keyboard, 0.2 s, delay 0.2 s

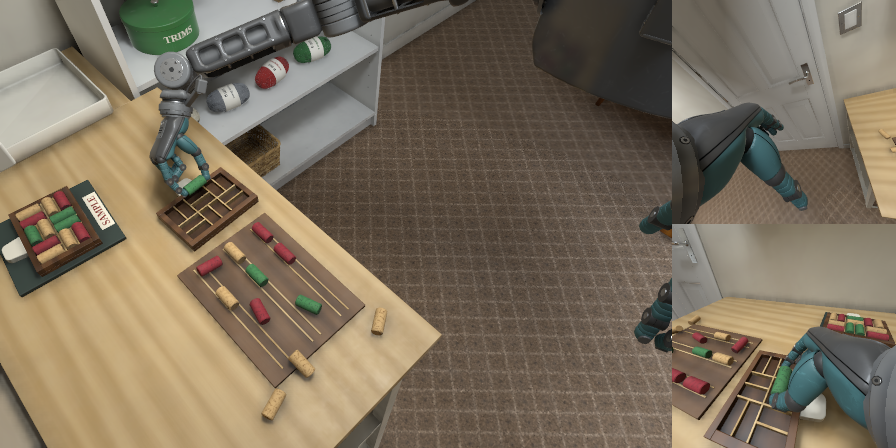R -301 751 635, 43 82 -38, -67 0 -74, 28, tips 15 16 124, 15 73 125, 6 45 63, -10 43 56. L 275 363 202, -12 99 1, 35 3 94, 96, tips 15 12 123, 21 -106 124, 4 -106 125, -13 -107 122. Base. Camera 817, 0 82 58, 100 1 0

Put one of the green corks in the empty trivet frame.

R> f1 x15
